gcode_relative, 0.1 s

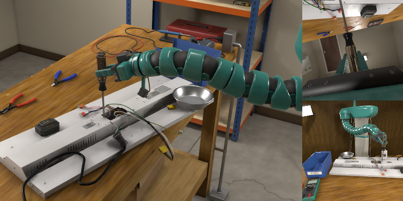R 567 599 222, 63 69 -36, -73 68 0, 25. Camera -632 850 808, 82 -29 -49, -31 -95 3

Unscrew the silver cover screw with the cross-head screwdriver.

G91 G1 X0.4 Y0.5 Z0.5 A-0.1 B0.1 C1.9 S0.4
